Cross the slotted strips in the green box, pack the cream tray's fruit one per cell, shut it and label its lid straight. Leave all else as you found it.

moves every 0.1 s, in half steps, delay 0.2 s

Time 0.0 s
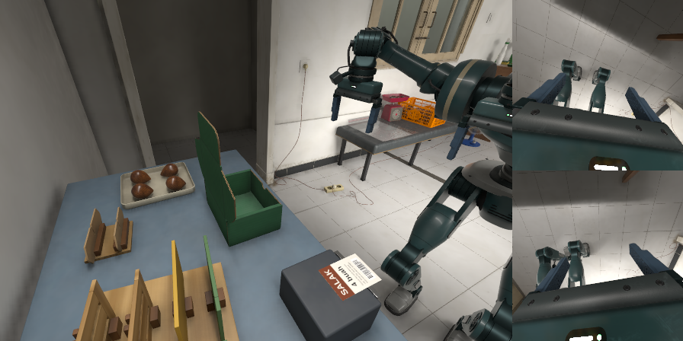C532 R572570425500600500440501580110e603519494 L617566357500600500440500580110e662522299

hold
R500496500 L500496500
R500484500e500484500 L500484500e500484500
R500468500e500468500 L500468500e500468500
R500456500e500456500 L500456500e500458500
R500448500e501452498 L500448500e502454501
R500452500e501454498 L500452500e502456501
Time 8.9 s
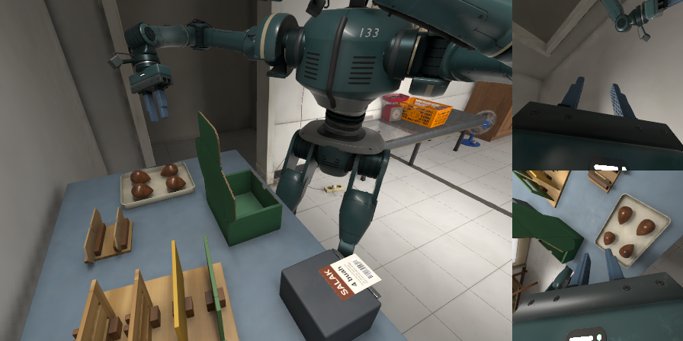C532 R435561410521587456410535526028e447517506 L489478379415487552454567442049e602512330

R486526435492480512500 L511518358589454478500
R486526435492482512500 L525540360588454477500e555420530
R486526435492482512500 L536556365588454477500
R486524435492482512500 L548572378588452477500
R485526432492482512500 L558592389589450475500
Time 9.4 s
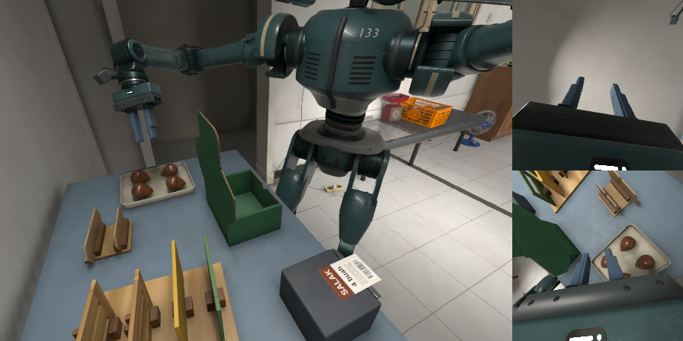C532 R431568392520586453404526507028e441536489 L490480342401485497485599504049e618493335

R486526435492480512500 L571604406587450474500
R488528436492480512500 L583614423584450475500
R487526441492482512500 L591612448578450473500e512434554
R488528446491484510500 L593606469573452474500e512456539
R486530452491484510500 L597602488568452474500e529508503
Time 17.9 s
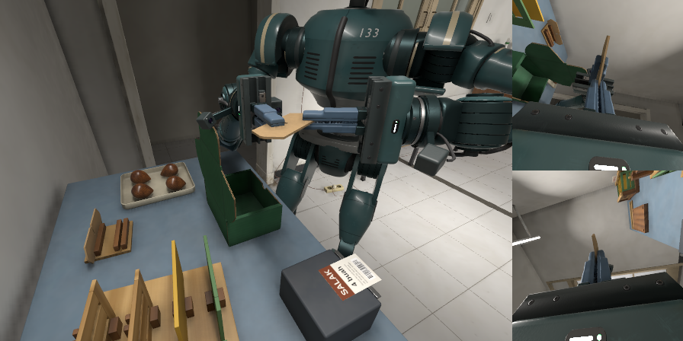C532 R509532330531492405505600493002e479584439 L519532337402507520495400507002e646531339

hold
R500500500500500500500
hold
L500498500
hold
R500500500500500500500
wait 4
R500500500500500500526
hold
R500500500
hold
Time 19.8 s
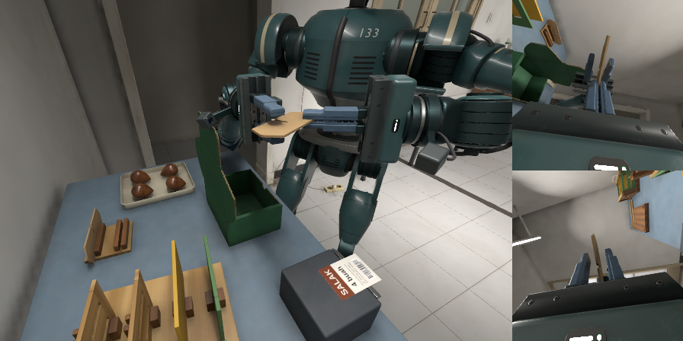C532 R509532330531491405506600493028e479584439 L519532337402506520495400507002e646531339

R468492558508498510500
R451480554513496521500 L501504503495502497500
R432472543518492534500 L502514508488504489500
R418482536523486544500 L503524514479506481500e498476496
R407502534524482547500 L502534518469510474500e494472494
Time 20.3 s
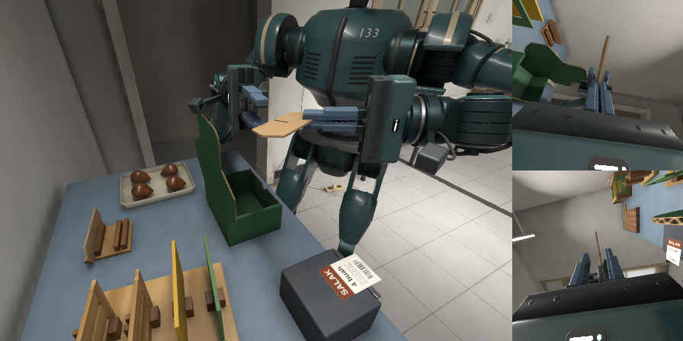C532 R502531342533500406497600499028e469580449 L519532337402507521494401508002e646530338

R404524532522478546500 L504540522464512468500
R403540529519476544500 L504542522460512466500
R408550525514474541500 L505544521460512466500
R411556522511474541500 L507544519460512466500
R412562520511474541500 L508542520460512466500
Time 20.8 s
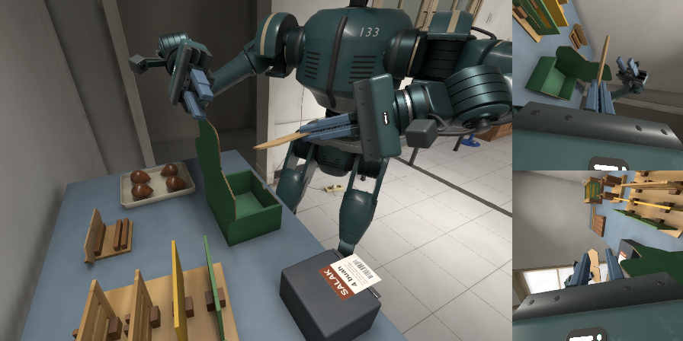C532 R478534351541534415455588513028e446558459 L520541342410536523473411537002e644520337

R414566520509474540500 L509540518459512465500
R413566518508474539500 L508540517459514465500e455450491
R413568518508474539500 L508540517460514466500e448446494
R414568517506474538500 L508540517460512466500e443450495
R415568515504474537500 L509536516460512466500
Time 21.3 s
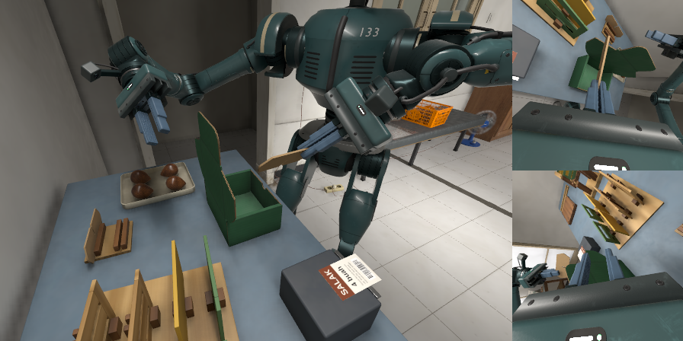C532 R454550357543556429424564505028e443552461 L522553348429570512456443569002e634507334

R415568515503474538500 L509534516462512467500
R414570517503474538500 L507532514462512470500
R412568516503476538500 L507526512469510474500
R413568514501476537500 L506518509479506481500
R416564513501476537500 L504510505488504489500
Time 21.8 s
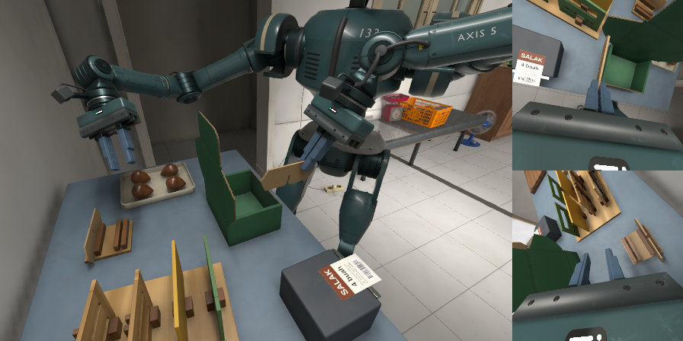C532 R428571361535574443407532484028e443549456 L524563352456589487455490589002e614494334

R419562513501480534500
R433552510500484529500
R452536506500488522500
R471520504500492514500
hold
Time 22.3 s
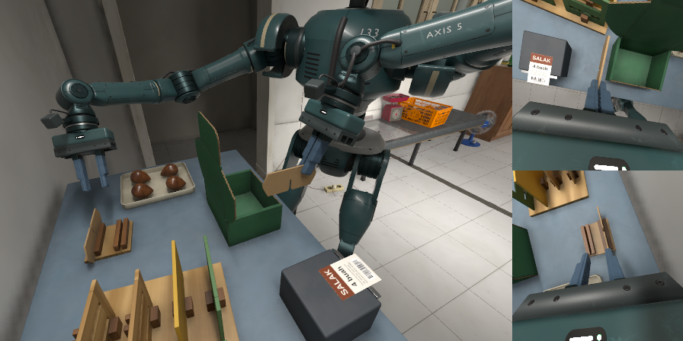C532 R409586365523583448406506467028e443548451 L525565353462591481457500590002e610493334

hold
R500500500
hold
hold
hold
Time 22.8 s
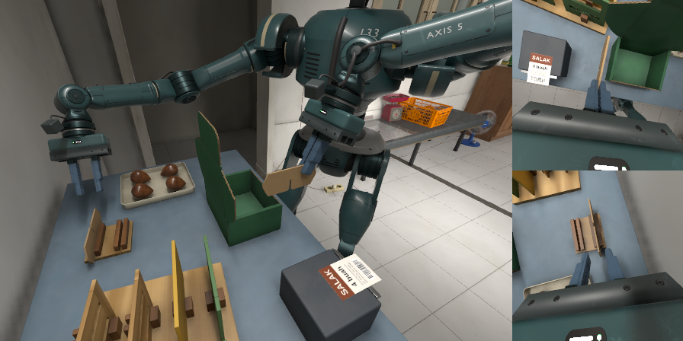C532 R405588365519584449407500464028e443548450 L525565353462591481457500590002e610493334

L499502502
hold
L500502500
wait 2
R503518488
R510536475
R512548467
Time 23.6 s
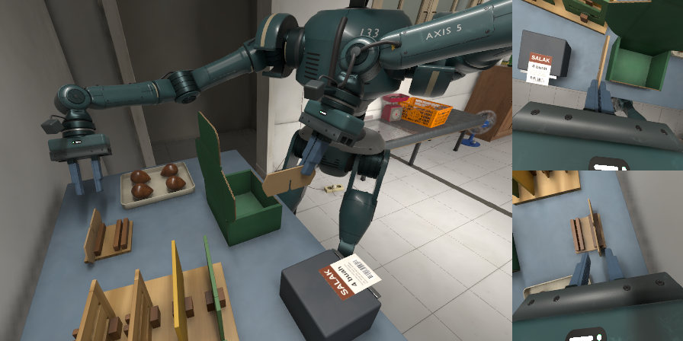C532 R405588365519584449407500464028e443548450 L525566353462591481457500590002e610493334

R511548469
R510542475
R508532481
R505518489
hold
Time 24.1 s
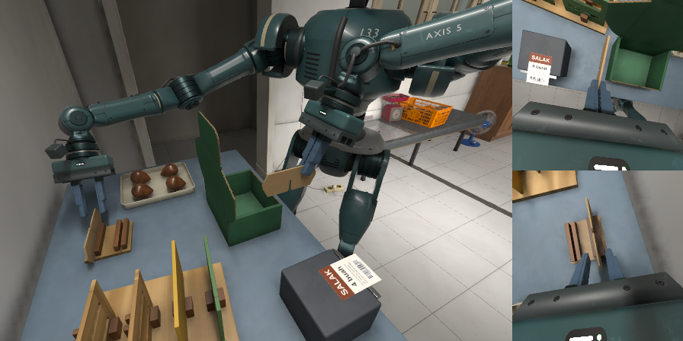C532 R408600358520584449407500464028e447550442 L525566353462591481456500590002e610493334

hold
R499500502500500500472
hold
R500500500
hold
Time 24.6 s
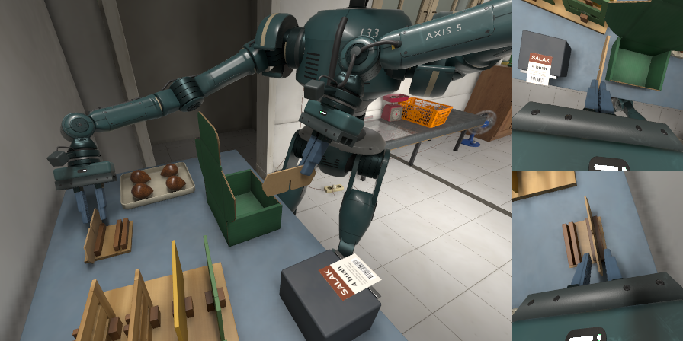C532 R408602357519584449407500464020e448551440 L525566353462591481457500590002e610493334

hold
hold
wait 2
R500478500
R500456500
R506438506500498500500
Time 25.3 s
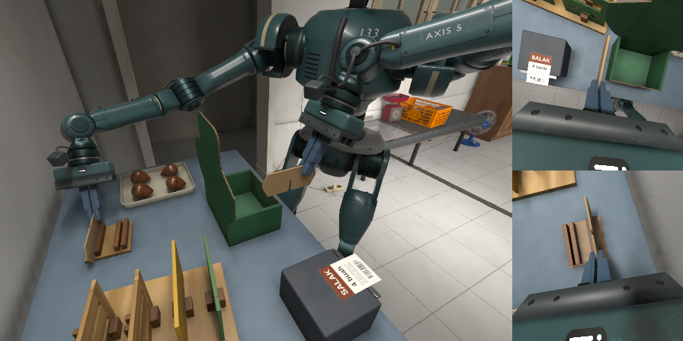C532 R408602357519584449407500464002e448551440 L525566353462591481457500590002e610493334

R513432513501498498500
R527424525502496497500
R540418537502494497500e478484555
R547416541505494496500
R549416542505494496500
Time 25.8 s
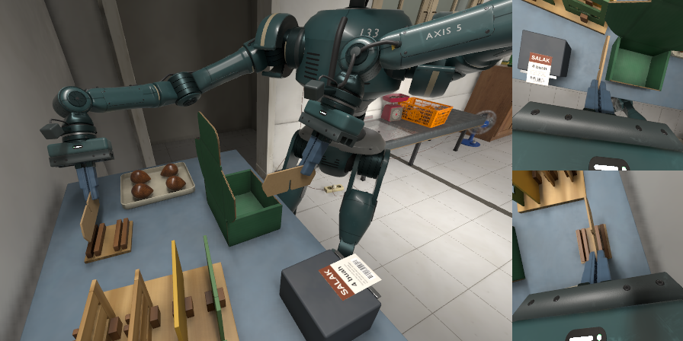C532 R411586359521584450407501463002e444548447 L525566353462591482457500590002e610493334

R551416542503494495500
R553416543503492495500
R554416541503492495500
R555416540503492495500
R558418539503494495500
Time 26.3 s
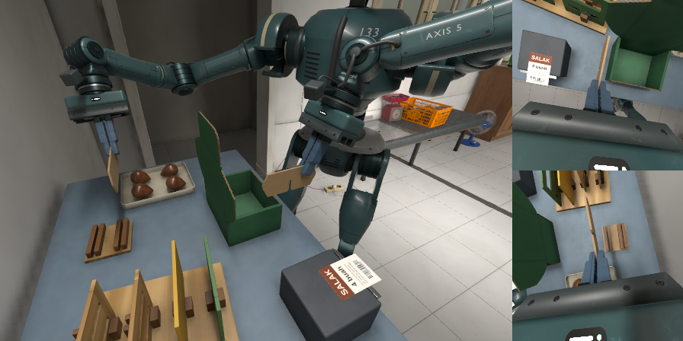C532 R425563371525585454409504458002e440543460 L525566353462591482457500590002e610493334

R562420540505494496500
R566424537505492496500e492472512
R570428535503492495500e490460518
R579434534503494495500e493464514
R584442533502494497500e495466511
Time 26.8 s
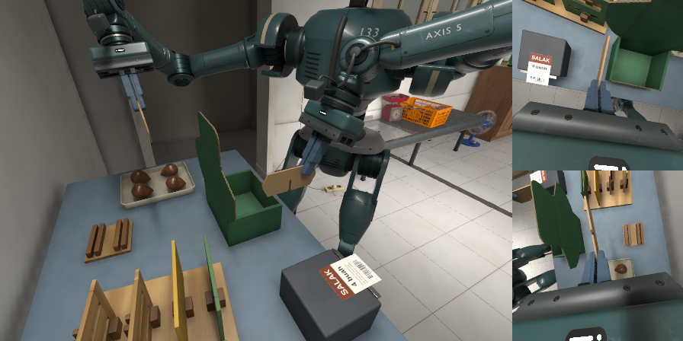C532 R443540383531586460413509452002e437534466 L525566353462591481457500590002e610493334

R592464528e497474519
R598486520499496497500
R594520510497498498500
R585548502496502499500
R573572496494504501500
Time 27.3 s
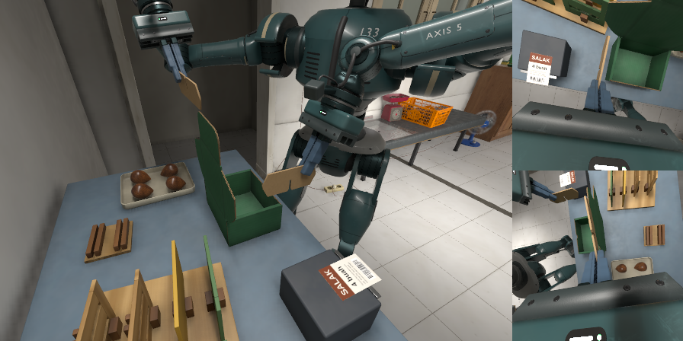C532 R464530390533587462415511449002e437529469 L525566353462591481456500590002e610493334

R561584493493504503500
R550592490495504504500
R541596489495504504500
R537598489495506504500
R532598488495506504500
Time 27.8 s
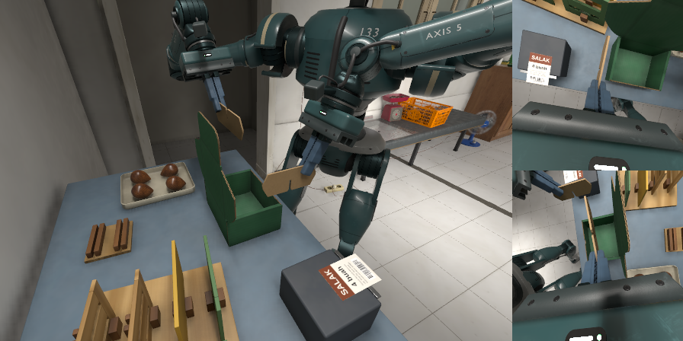C532 R483549389530585458413506452002e438536473 L525566353462591481457500590002e610493334

R528594490495504504500
R524588490495504504500
R517568492
R512544496496502502500
R504520498
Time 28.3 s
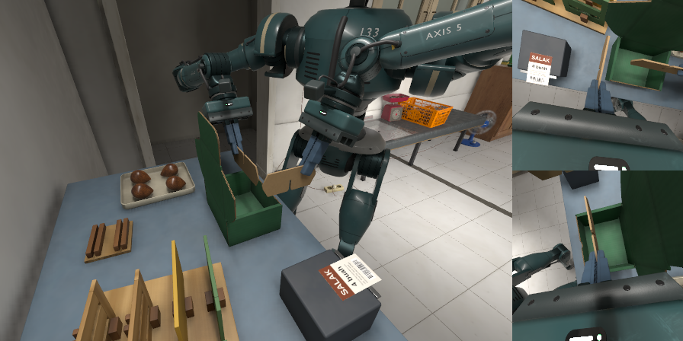C532 R491575386525584452410501456002e441546476 L525566353462591481457500590002e610493334

hold
R500500500
R500500500
R497504501 L498500503
R488520497 L486506514
R478538493 L472512527e453496505
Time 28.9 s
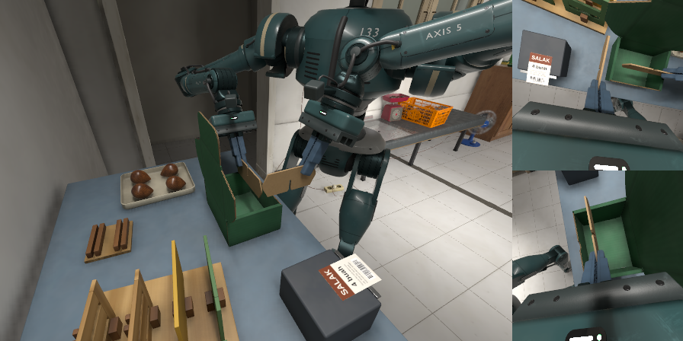C532 R493581385524584451410500456002e442549476 L525566353462591481456500590002e610493334

R477560492 L454518544e430496508
R480572494 L440520556e409504513
R488566497 L433524563e401510518
R494552498 L433528563e402516523
R500542500 L443536556e417522523
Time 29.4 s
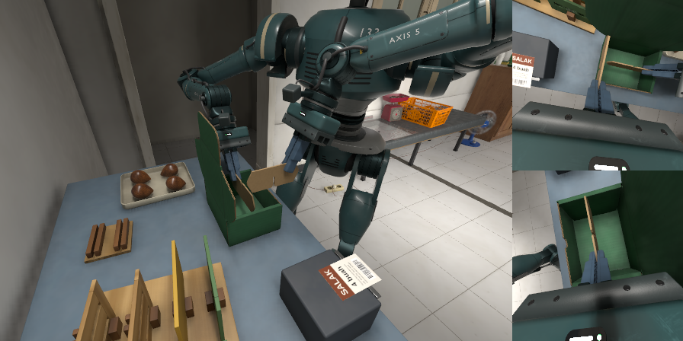C532 R488595384524584451410500456002e444553479 L514570364462591481456500590002e590493337

R500532500 L453542545e429528522
R500518500 L466546533e448530516
R500506500 L477546520e461532512
L485542512e474528507
L490534508e482522505
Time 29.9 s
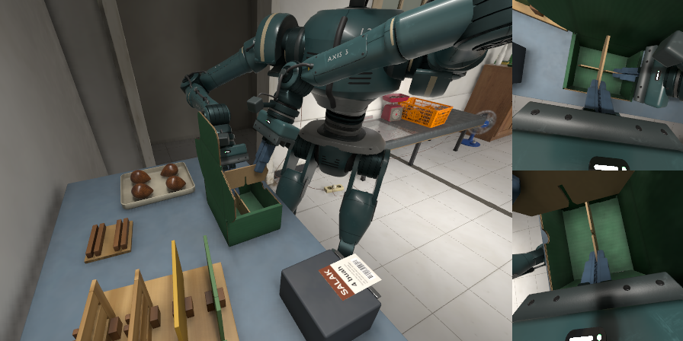C532 R488603383524584450410500457002e445555480 L501579376462591481456501590002e574499342

L495518504
hold
L500500500
L500500500
L500502500
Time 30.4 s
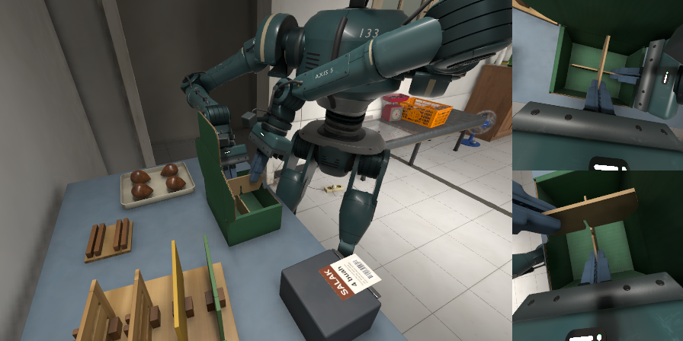C532 R488603383524584451410500457002e445555480 L499586377462591481456500590002e569504344

L496514499
L493530500
L493536500
L496532499
L499530502
L500524500
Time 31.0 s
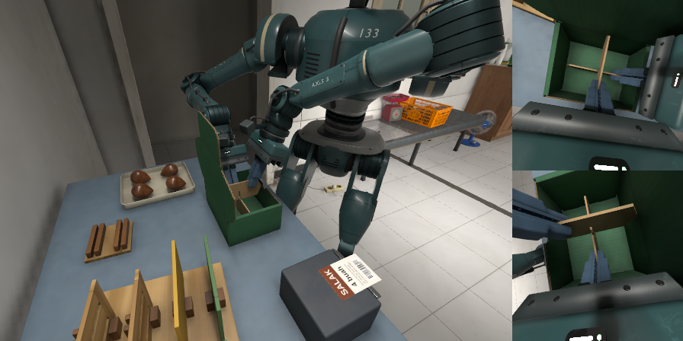C532 R488603383524584451410500457002e445555480 L497592377462591481456501590002e568507344

L500514500
hold
hold
hold
L500504500
L500508500
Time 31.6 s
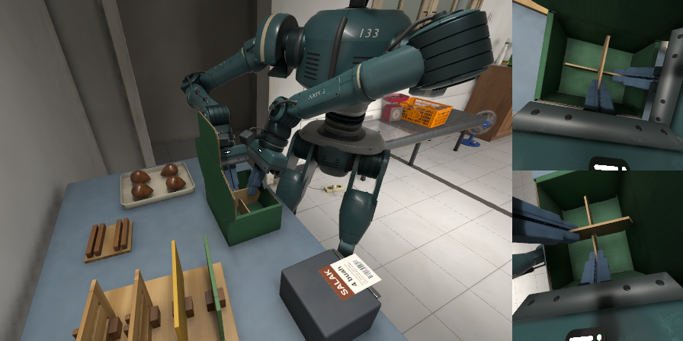C532 R488603383524584451410500457002e445555480 L497597377462591481456500590002e566511344

L500510500
L500512500e496502502
L500514500
R500500500500500500500 L500500500
L498500499
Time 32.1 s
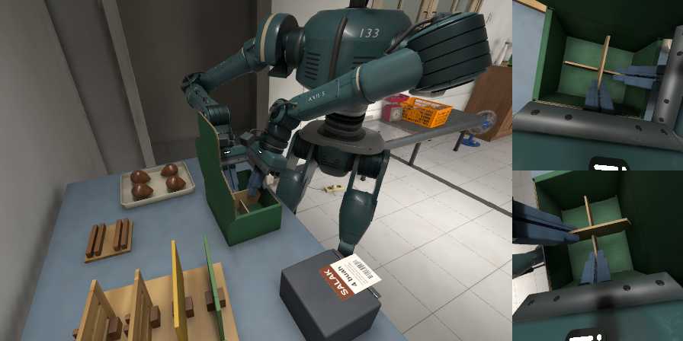C532 R487603383523584451410500457002e446555480 L497598378462591481456500590002e566512344

hold
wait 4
L499502497
L499504497
L499508497
hold
